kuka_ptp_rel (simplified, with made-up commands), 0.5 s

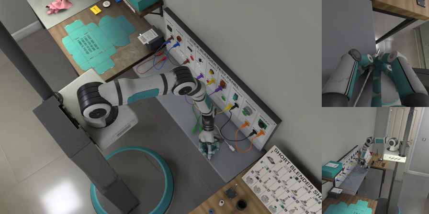R joints 24 93 72 120 -49 89, 402 -330 24, -44 -52 -73, -58 79 -21, 6, tips 0 -10 141, 7 -3 139, 5 7 140, -4 13 142, -12 -9 142. Torso joints 956. Base. Camera -69 -649 1692, 25 38 -89, 75 -66 -7

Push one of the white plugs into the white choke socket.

PTP_REL {A1 -0.08, A2 0.13, A3 -0.07, A4 0.03, A5 0.01, A6 0.08}
GRIP(0.0)
SET_index({index_x 1.1, index_y 0.0, index_z 1.2})
